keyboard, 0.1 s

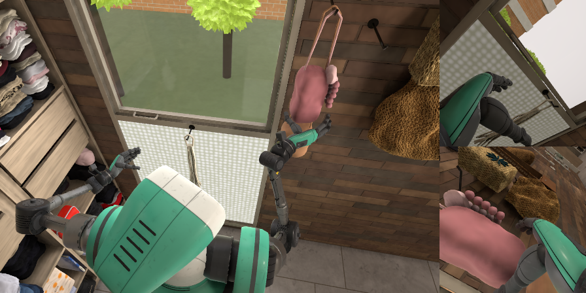R 300 628 708, 19 -12 97, 98 -6 -19, 96, tips 15 -23 117, 21 116 118, 4 117 119, -13 118 115, -28 114 95. L -394 998 819, 98 0 21, 21 0 -98, 96, tips 15 12 123, 21 -106 124, 4 -106 125, -13 -107 122, -28 -104 102. Camera 2003, 0 74 67, 100 0 0

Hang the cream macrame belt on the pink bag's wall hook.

R> a1 f12 s5
